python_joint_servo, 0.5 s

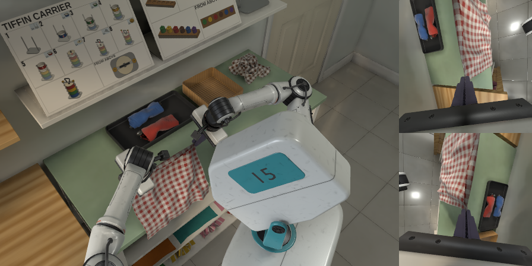R joints 117 64 -94 126 -93 96 -11, 439 -297 1008, 40 -15 -91, 85 -31 42, 2. L joints 116 12 -99 87 -85 73 -34, 537 -33 1008, 40 -15 -91, -85 31 -42, 2. Torso joints 290. Base. Camera 41 410 1942, 32 -59 -74, -87 -49 0
right.servo_j([2.048, 1.122, -1.635, 2.191, -1.624, 1.682, -0.188])
right.gripper.move(0.002)
left.servo_j([2.019, 0.211, -1.733, 1.525, -1.488, 1.272, -0.590])
left.gripper.move(0.002)
torso.move(0.290)
base.move(0.000, 0.000, 0.000)

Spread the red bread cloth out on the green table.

right.servo_j([2.011, 1.108, -1.699, 2.093, -1.708, 1.597, -0.264])
right.gripper.move(0.000)
left.servo_j([1.957, 0.135, -1.752, 1.363, -1.520, 1.233, -0.670])
left.gripper.move(0.000)
